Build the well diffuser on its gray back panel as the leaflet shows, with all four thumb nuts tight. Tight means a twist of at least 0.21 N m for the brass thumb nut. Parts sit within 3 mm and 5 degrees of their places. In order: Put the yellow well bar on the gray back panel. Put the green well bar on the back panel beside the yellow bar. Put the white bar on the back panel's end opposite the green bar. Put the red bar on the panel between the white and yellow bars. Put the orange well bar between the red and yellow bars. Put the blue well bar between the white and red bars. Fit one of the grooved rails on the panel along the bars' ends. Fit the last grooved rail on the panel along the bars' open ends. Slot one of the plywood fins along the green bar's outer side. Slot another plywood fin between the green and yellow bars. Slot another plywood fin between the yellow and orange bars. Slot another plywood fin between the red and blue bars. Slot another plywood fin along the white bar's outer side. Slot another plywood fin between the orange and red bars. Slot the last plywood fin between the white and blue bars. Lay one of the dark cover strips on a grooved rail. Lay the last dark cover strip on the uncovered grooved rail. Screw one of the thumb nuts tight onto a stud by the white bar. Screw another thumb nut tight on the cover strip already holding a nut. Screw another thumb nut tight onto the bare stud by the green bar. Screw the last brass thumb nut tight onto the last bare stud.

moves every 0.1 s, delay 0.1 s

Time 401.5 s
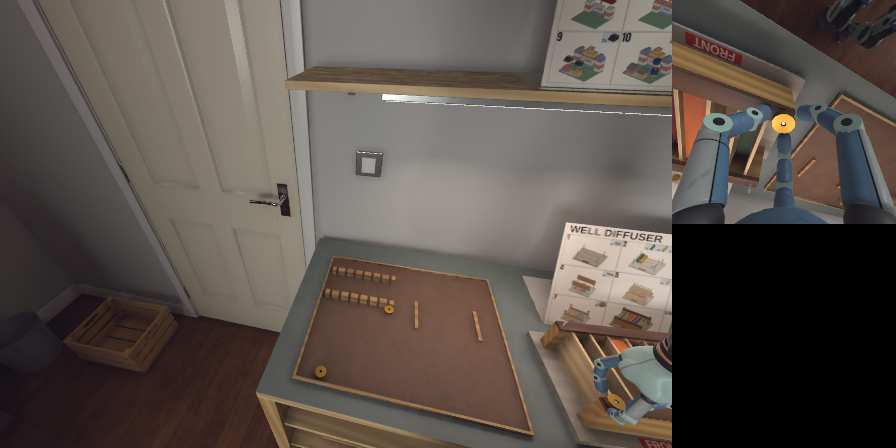C538 R636649300500600499400500507035t500474647i522513646m478513647e588528257

R500500500500458500500
R500500500500481500500
hold
hold
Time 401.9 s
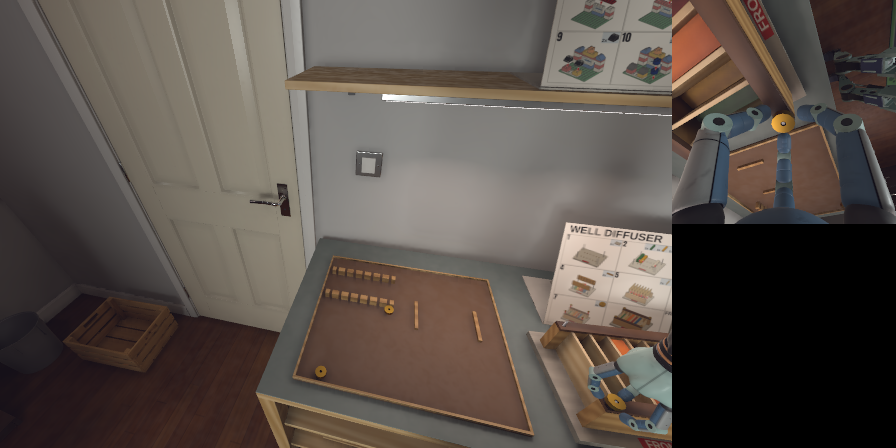C538 R636649300500600499409500460035t500474647i522513646m478513647e588528257

R500501501t500506500i496497500m504497500
hold
R500501500t500506500m504497500
R500501500500504500500t500506500i496498500m505497500
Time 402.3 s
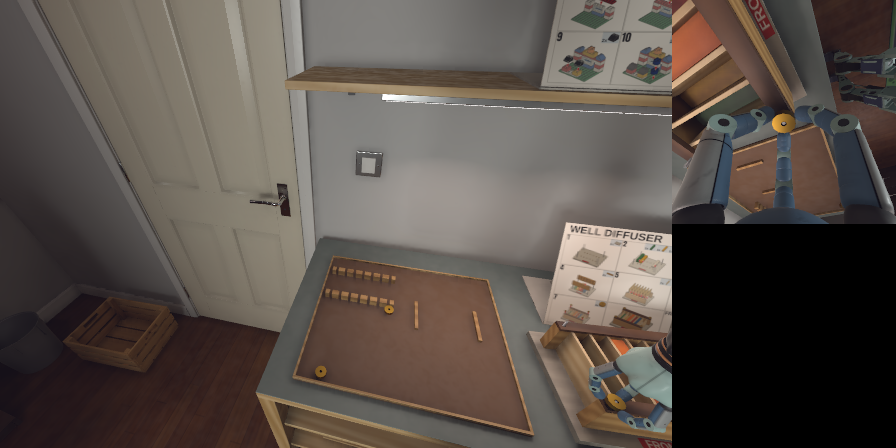C538 R636649300500600499408500461026t500480647i519510647m482510647e588528257

R500501500500522500500t500501500i496498500m505497500
R500500500500542500500i496498500m501500500
R500500499500551500500t500505498i496498498m504498498
R500501500500553499500t500509496i492496496m508495496
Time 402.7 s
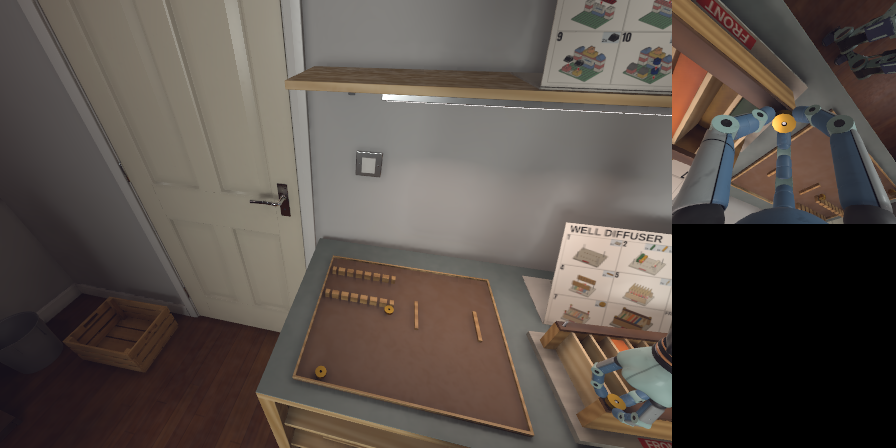C538 R637649300500600499403500522024t500480647i517509647m483510647e588529257

R500501500500553499500t500512495i489495494m511493494
R499500500500554500500
R499500500500554500500
R500500500500553499500
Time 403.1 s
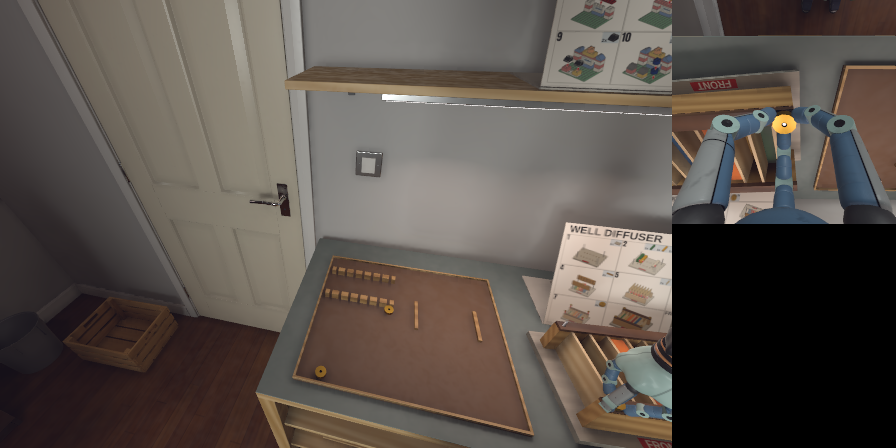C538 R637649300500600499441501581022t500481647i517509646m484509647e588529257

R499500500500553499500t500510496
R499500501500553500500
R500500501500554500500
R500500500500554499500
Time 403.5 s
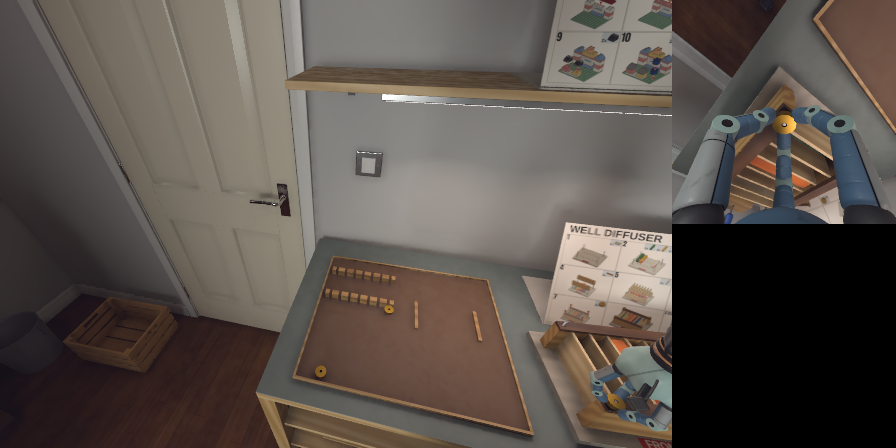C538 R637649300500600498528502596022t500481647i517509646m484509646e588529258

R500500500500554499500
R500500501500553500500
R500500501500553500500
R500500501500554499500
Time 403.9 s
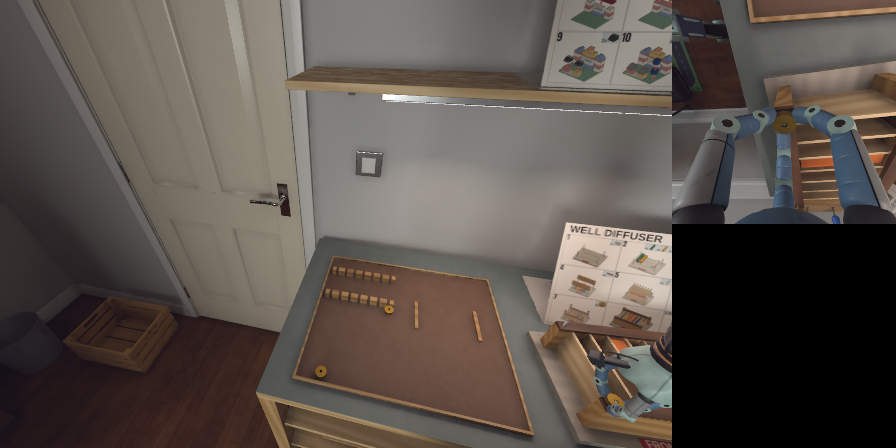C538 R636649300499600497590502545022t500481647i516509646m483509646e588529258

R500500500500553499500
R500500500500553499500
R500500500500552499500
R501500500500553499500
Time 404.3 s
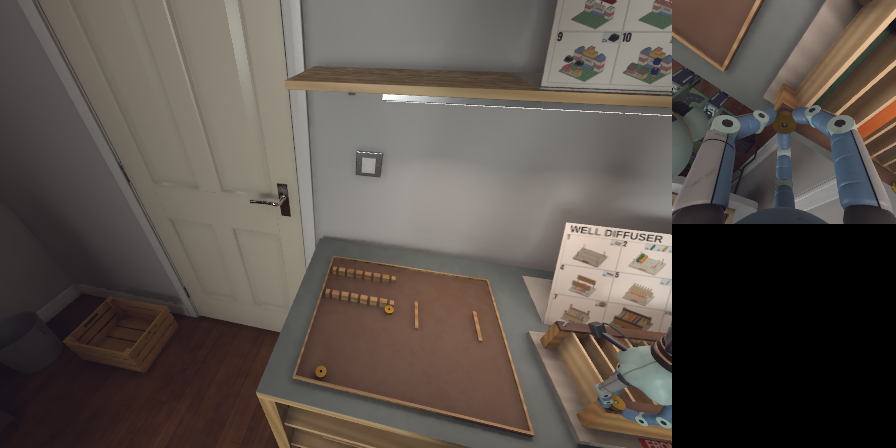C538 R636649300499600498594500466022t500482647i517510646m484509646e589529258

R501500500500553499500
R500500500500553499500
R500500500500553499500
R501500500500554499500
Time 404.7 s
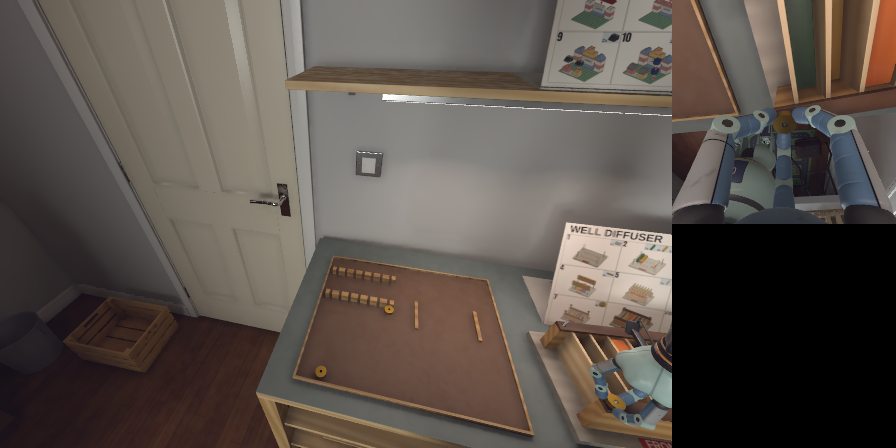C538 R636650301499600499540499408022t500482647i517510646m484510647e589529258

R500500499500553500500
R500500499500553500500i491493495m510493495
R500500499500553499500
R500500499500550499500
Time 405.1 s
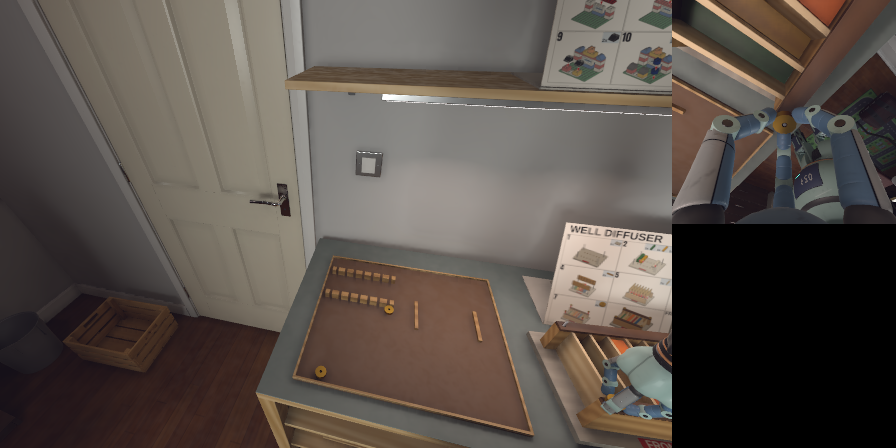C538 R636650300499600500470499405022t500482647i517509646m484509646e588529257

R500500500500531500500
hold
hold
R500500499499500500500t500508496i491496496m508494496
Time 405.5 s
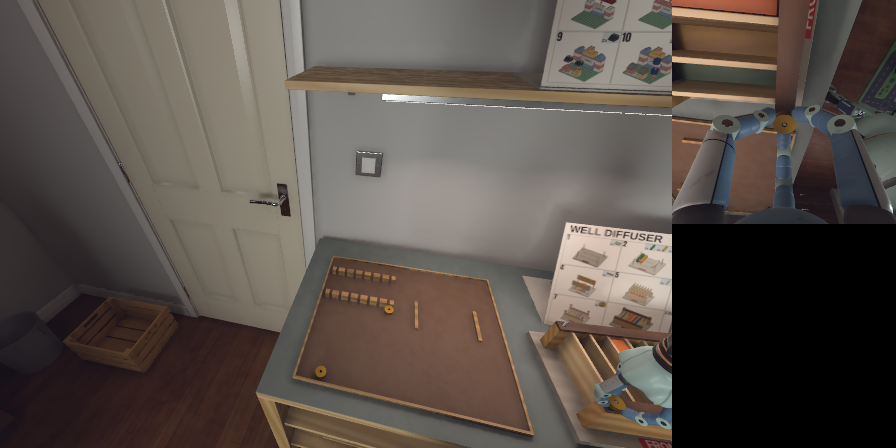C538 R637650301499600500445499416022t500482647i517509646m484509646e588529257

hold
R500500500500500500500t500509496i491495496
Rt500507497i493496496m507495496
R500498499t500502499i498498499m502498499
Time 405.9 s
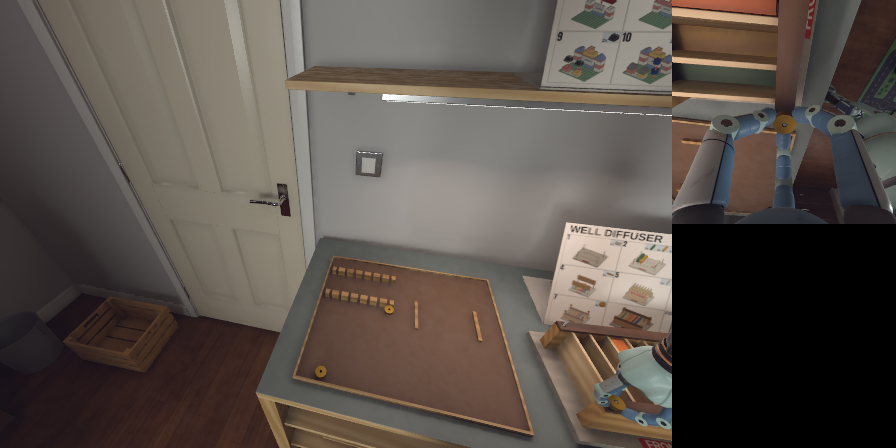C538 R637650301499600500445499417022t500481647i517509646m483509646e588529258

R500497500500496500500t500499500i501500500m499501500
R500498500500477500500t500497500i503502500m497502500
R500498500500458500500t500495500i504503500m496503500
R500499500500449501500t500494500i506504500m495504500
